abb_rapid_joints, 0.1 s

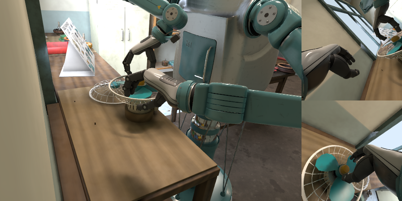R joints 113 1 -103 119 76 -103 146, 378 -3 184, 0 0 -100, 87 -50 0, 60, tips 15 10 124, 21 84 125, 4 85 125. L joints 24 63 -21 109 -48 36 111, 490 213 205, 35 -60 -72, -36 62 -70, 28, tips 15 -25 125, 21 -68 125, 4 -69 125. Torso joints 278. Base. Camera 684 630 440, -44 -77 -46, -89 46 6
T_ROB_R: MoveAbsJ [112.5,0.8,-103.5,118.9,75.5,-102.8,146.3], vmax, fine, tool0;
T_ROB_R: g_MoveTo 59.9;
T_ROB_R: Set_thumb [14.8,9.6,124.3];
T_ROB_R: Set_index [21.1,84.3,125.5];
T_ROB_R: Set_middle [3.9,84.7,125.1];
T_ROB_L: MoveAbsJ [24.0,63.3,-21.5,109.2,-47.7,35.8,110.7], vmax, fine, tool0;
T_ROB_L: g_MoveTo 28.2;
T_ROB_L: Set_thumb [15.2,-25.2,124.6];
T_ROB_L: Set_index [21.1,-68.4,125.1];
T_ROB_L: Set_middle [4.1,-68.5,125.0];
Set_torso [278.1];
Set_base [0.0,0.0,0.0];

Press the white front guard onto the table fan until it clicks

T_ROB_R: MoveAbsJ [116.2,6.6,-103.3,125.0,73.9,-99.1,139.5], vmax, fine, tool0;
T_ROB_R: g_MoveTo 64.0;
T_ROB_R: Set_thumb [14.7,7.3,124.2];
T_ROB_R: Set_index [21.0,86.1,125.4];
T_ROB_R: Set_middle [3.9,86.7,125.0];
T_ROB_L: MoveAbsJ [24.1,63.3,-21.5,109.3,-47.7,35.7,110.9], vmax, fine, tool0;
T_ROB_L: g_MoveTo 28.4;
T_ROB_L: Set_thumb [15.4,-25.4,124.6];
T_ROB_L: Set_index [21.1,-68.2,125.1];
T_ROB_L: Set_middle [4.2,-68.3,125.0];
Set_base [-0.1,-0.2,0.0];
